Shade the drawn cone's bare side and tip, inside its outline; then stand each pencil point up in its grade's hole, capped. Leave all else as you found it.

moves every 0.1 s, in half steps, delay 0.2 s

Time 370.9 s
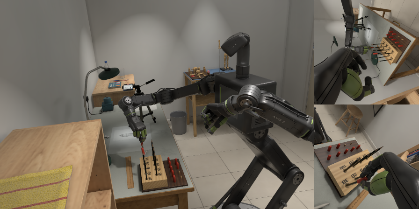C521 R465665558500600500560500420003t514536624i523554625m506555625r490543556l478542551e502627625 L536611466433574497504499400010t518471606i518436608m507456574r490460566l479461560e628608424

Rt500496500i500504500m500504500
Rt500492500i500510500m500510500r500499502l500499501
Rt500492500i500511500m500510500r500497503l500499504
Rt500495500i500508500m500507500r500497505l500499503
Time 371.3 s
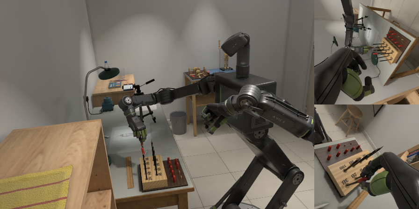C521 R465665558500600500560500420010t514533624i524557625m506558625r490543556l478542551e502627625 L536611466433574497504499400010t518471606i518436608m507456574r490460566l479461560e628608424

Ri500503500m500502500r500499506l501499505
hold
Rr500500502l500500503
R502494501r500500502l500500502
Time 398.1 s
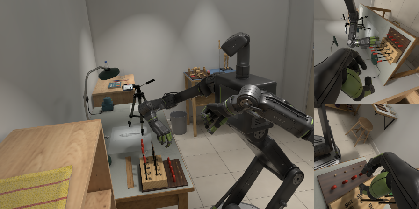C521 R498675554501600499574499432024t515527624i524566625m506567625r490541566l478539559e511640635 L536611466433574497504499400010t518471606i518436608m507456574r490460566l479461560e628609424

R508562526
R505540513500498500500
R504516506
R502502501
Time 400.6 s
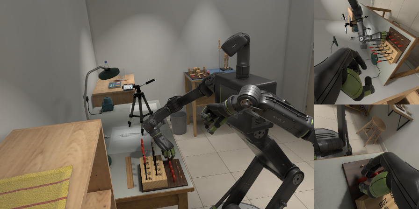C521 R500699562500600500579500438017t515530624i524563625m506562625r490541566l478539559e517647638 L536611466433574497504499400010t518471606i518436608m507456574r490460566l479461560e628609424

Rt500503500i500495500m500495500
Rt500503500i500495500m500495500
Rt500503500i500495500m500495500
Rt500499500i500495500m500499500
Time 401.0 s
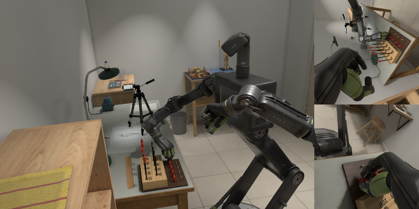C521 R500699562500600500579500438008t515534624i524557625m506556625r490541566l478539559e517647638 L536611466433574497504499400010t518471606i518436608m507456574r490460566l479461560e628609424

Rt500502500i499499500m500498499
Rt500508498i499497499m500496498r500500499l501500499
Rt501512496i499497498m499494497r500500497l501501497
Ri499496498
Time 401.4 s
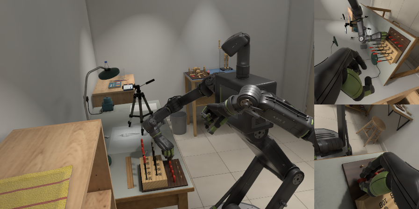C521 R500699562500600500579500438005t515534624i524554626m507555626r490541566l478539559e517647638 L536611466433574497504499400010t518471606i518436608m507456574r490460566l479461560e628609424

Rt501511497i499495498m499493497r500500497l501500497
Rt500509498i499494498r500500497l501500498
Rm500493497l500500498
Rr500500497l500500498
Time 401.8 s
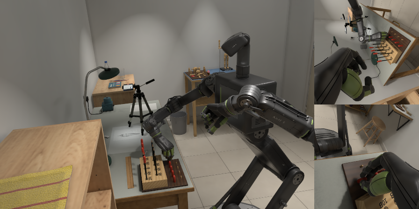C521 R500699562500600500579500438003t516536624i524554625m506555626r490541562l479539556e517647638 L536611466433574497504499400010t518471606i518436608m507456574r490460566l479461560e628609424

hold
Rt500510497r500501497l500501498
hold
R500500504
Rr500501498l500501498
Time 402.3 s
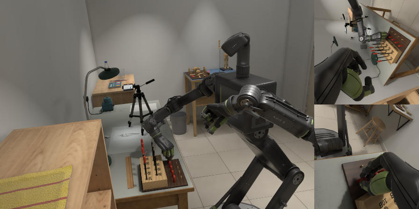C521 R500699562500600500579500438003t516536624i524553625m506555626r490541558l479540553e517647638 L536611466433574497504499400010t518471606i518436608m507456574r490460566l479461560e628609424

hold
Rt500511496m500492496l500501499
Rt500513496i498494498m500491496r499501499
R501496503t500514495i498493497m500490495
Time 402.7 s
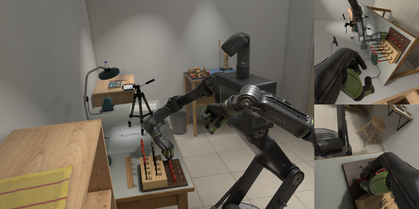C521 R500699562500600500579500438003t516536624i524553625m506555626r490542556l478542551e517647638 L536611466433574497504499400010t518471606i518436608m507456574r490460566l479461560e628609424

R503490504m499490495
R503480504e495486506
R501472503t501514495
R501466503
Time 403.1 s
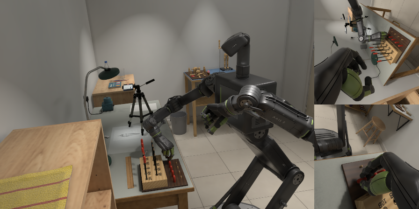C521 R500698562500600500579500438002t515536624i524553625m506555626r490543556l478542551e517647638 L536611466433574497504499400010t518471606i518436608m507456574r490460566l479461560e628609424

R501458503t501509497i499496499m500492496
R500444496498500499500
R498430486498504499500
R495420464496508500500t500509497i498495498
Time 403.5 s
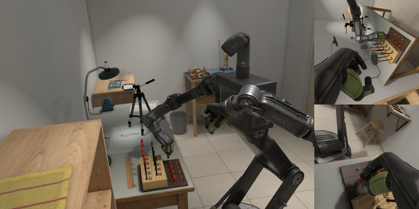C521 R500688562500600500578500438002t516536624i524553625m506554626r490543556l478542551e515642639 L536611466433574497504499400010t518471606i518436608m507456574r490460566l479461560e628608424

R488414437494512499500
R482414418495514497500
R478412412496512494500
R475416408498510495500
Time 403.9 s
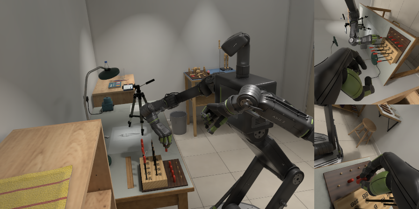C521 R497670549501600497573497432003t516536624i524553625m506554626r490543556l478542551e508638630 L536611466433574497504499400010t518471606i518436608m507456574r490460566l479461560e628609424

R472426406497512496500
R465436412499514502500t500511496e475454415
R458442426502516505500t500512496e478444425
R460460445505516507500t500514496i498494498m499491496e487456438
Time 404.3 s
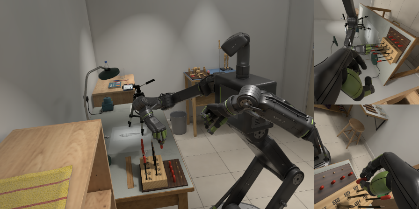C521 R491656531504600496568494427003t516536624i524553625m506554626r490543556l478542551e502633615 L536611466433574497504499400010t518471606i518436608m507456574r490460566l479461560e628608424

R470492466506512505500t500514495i498493497e497478456
R482508482503506504500m499491495
R493506497t499511496i499494497
Rt499509497i499495498m500493496
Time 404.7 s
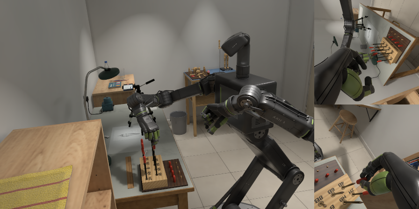C521 R483650519500600500560500420002t516537624i523553625m506554626r490543556l478542551e499623601 L536611466433574497504499400010t518471606i518436608m507456574r490460566l479461560e629608424

Ri499496499
Rm500494497
R501502503
R503504504
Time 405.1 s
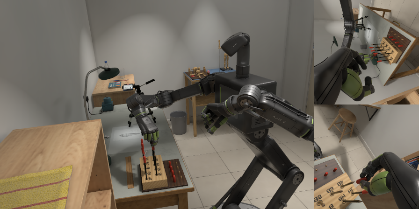C521 R483651520500600500560500420002t516536624i524554625m506554625r490543556l478542551e499624601 L536611466433574497504499400010t518471606i518436608m507456574r490460566l479461560e629608424

R505506504
R505508503
R505508503
R505506503
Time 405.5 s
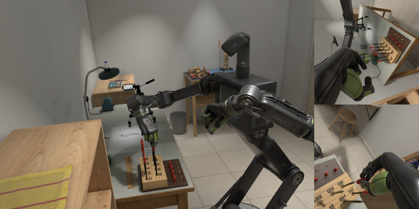C521 R483652520500600500560500420002t516536624i524554626m506554626r490543556l478542551e500624601 L536611466433574497504499400010t518471606i518436608m507456574r490460566l479461560e629608424

R503506504
R503508504
R503510504
R501510503
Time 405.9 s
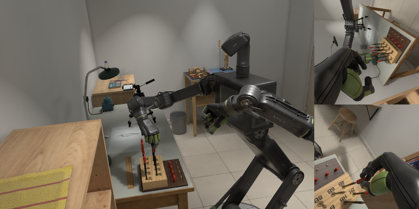C521 R484654520500600500560500420002t516536624i524554626m506554626r490543556l478542551e500626602 L536611466433574497504499400010t518471606i518436608m507456574r490460566l479461560e629608424

R501510503
R501508503
R501508503
R501510503500502500500
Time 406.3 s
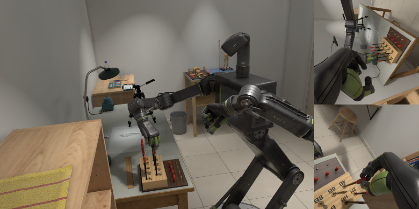C521 R484657520500600500560500420002t516536624i524554626m506554626r490543556l478542551e500627602 L536611466433574497504499400010t518471606i518436608m507456574r490460566l479461560e629608424

R501510503
R501508503
R501508503t498509497i499495498
R501510503
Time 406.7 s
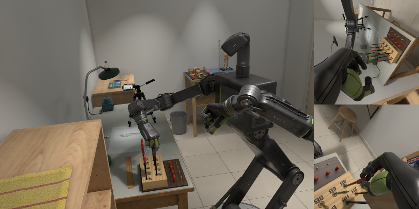C521 R484659520500600500559500420002t516536624i524554626m506554626r490543556l478542551e501628602 L536611466433574497504499400010t518471606i518436608m507456574r490460566l479461560e629608424

R503510504
R503510504
R501508503
R501506503
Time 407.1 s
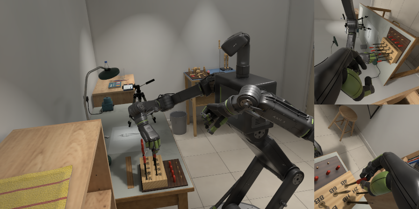C521 R484662520500600500559500420002t515536624i524553625m506554626r490543556l478542551e501630602 L536611466433574497504499400010t518471606i518436608m507456574r490460566l479461560e629608424

R502504501
R502502501
R501502503
R501504503
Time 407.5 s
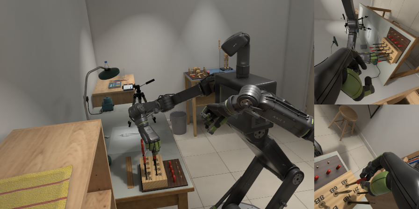C521 R484663520500600500560500420002t515536624i524553625m506554626r490543556l478542551e501630603 L536611466433574497504499400010t518471606i518436608m507456574r490460566l479461560e629608424

R501498503t500510497
Rt500511496m500492496
hold
hold
hold
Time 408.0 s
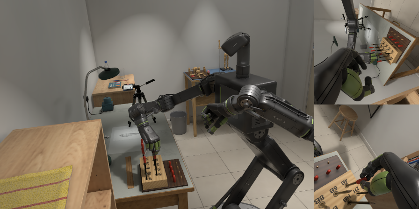C521 R484663520500600500559500420002t515536624i524553625m506554626r490543556l478542551e501631602 L536611466433574497504499400010t518471606i518436608m507456574r490460566l479461560e629608424

hold
Rt500509498m499493497
hold
hold
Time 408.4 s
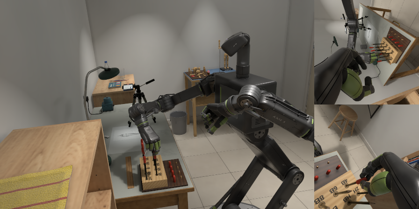C521 R484663520500600500560500420002t515536624i524553625m506554626r490543556l478542551e501631602 L536611466433574497504499400010t518471606i518436608m507456574r490460566l479461560e629608424

Rt500507498i499497499m500495497
Rt500502499i500499500m500498499
Rt500499500i500501500m500501500
Rt500497500i500503500m500503500
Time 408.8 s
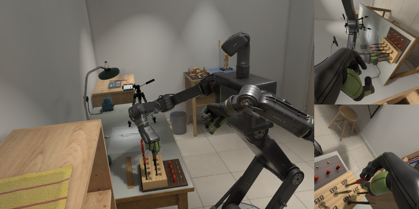C521 R484663520500600500559500420003t515535624i524553625m506554626r490543556l478542551e501631602 L536611466433574497504499400010t518471606i518436608m507456574r490460566l479461560e629608424

Rt500495500i500505500m500505500
Rt500489500i500514500m500513499r500498504l501498504
Rt500493500i500512500m500511499r500499504l500499503
Rt500498500i500507500m500506500r500498507l501498506
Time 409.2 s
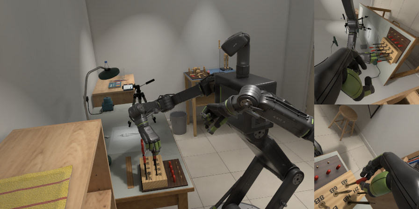C521 R484664520500600500559500420015t515530624i524559625m506561626r490542557l478541552e501631602 L536611466433574497504499400010t518471606i518436608m507456574r490460566l479461560e629608424

Rl500500503
Rr500500504l500500503
R501496503r500500502l500500502
R501488503r500500502
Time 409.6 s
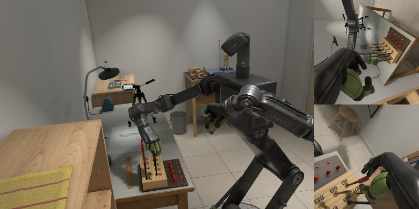C521 R484663520500600500559500420024t515527624i524567625m506567626r490540563l478540557e501631602 L536611466433574497504499400010t518471606i518436608m507456574r490460566l479461560e629608424

R501478503
R501468503r500500501l501500501
R505464503
R526470501500502500500
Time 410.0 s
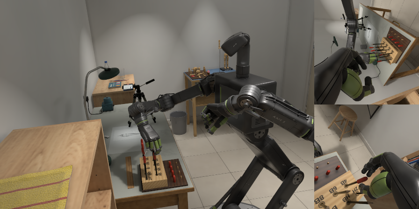C521 R484660520500600500559500420024t515527624i524566625m506567626r490540565l478540559e501629602 L536611466433574497504499400010t518471606i518436608m507456574r490460566l479461560e629608424

R547486500503508499500l500499501
R561528498504514497500
R566572496504518495500
R557600492502522496500
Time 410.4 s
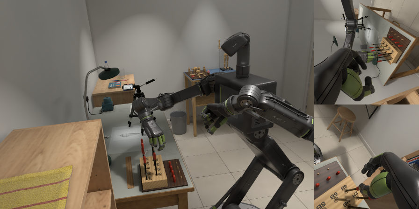C521 R492658519501600501555501416024t515527624i524566625m506567626r490540566l478539560e501631605 L536611466433574497504499400010t518471606i518436608m507456574r490460566l479461560e629608424

R543608490498522499500
R534602499498518504500
R529588509497514505500e524540529
R519568511498508504500
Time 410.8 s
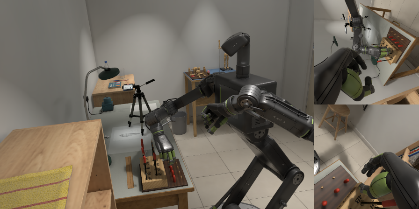C521 R502678517502600501543500410024t515527624i524566625m506567626r490540566l478539560e506641609 L536611466433574497504499400010t518471606i518436608m507456574r490460566l479461560e629608424

R509552509499504502500
R502528505
hold
hold
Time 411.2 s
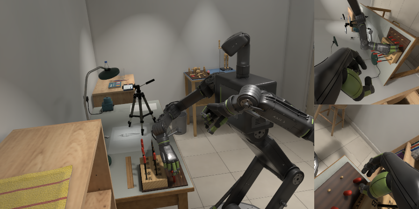C521 R505692519500600500537500407024t515527624i524566625m506567626r490540566l478539560e510649613 L536611466433574497504499400010t518471606i518436608m507456574r490460566l479461560e629608424

hold
hold
hold
R502496501
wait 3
R504498497
R507500495
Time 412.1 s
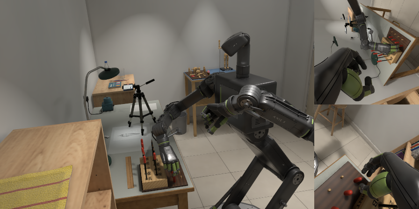C521 R505692518500600500537500407024t515527624i524566625m506567626r490540566l478539560e511649614 L536611466433574497504499400010t518471606i518436608m507456574r490460566l479461560e629608424

R506512496
R504526502
R501528503
R501524503
